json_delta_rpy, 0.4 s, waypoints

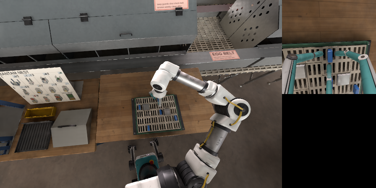R 593 -191 37, -4 -13 -99, -62 -77 12, 40, tips 0 -26 200, 23 13 200, -23 14 200. Base. Camera 413 -19 720, 35 -8 -93, -22 -98 0

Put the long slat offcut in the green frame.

{"arm": {"position": {"x": -0.8, "y": -0.6, "z": 24.6}, "grip": 0.34, "thumb": {"thumb_x": 0.0, "thumb_y": -12.0, "thumb_z": -0.2}, "index": {"index_x": 10.2, "index_y": 6.2, "index_z": -0.4}, "middle": {"middle_x": -10.0, "middle_y": 5.0, "middle_z": 0.0}}, "base": {"forward": 0.1, "left": -0.1, "turn_left": 0.0}}
